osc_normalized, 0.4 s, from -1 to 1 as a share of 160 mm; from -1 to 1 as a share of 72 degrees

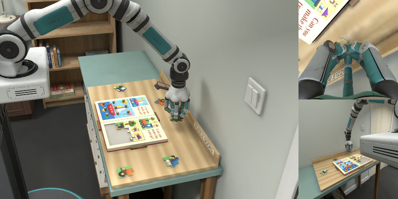R 679 -84 85, 0 0 -100, 99 -10 0, 6, tips 0 -11 144, 10 -4 144, 7 9 144, -7 9 144, -11 -4 144. Base. Camera 228 -1215 911, 24 82 -53, 96 -27 1

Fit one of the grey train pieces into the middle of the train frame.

[-0.421, -0.002, 0.001, -0.003, -0.002, -0.459, 0.99, 0.000, 0.000, 0.000, 0.000, 0.000, 0.000, 0.000, 0.000, 0.000, 0.000, 0.000, 0.000, 0.000, 0.000, 0.000, 0.000, 0.000, 0.000]
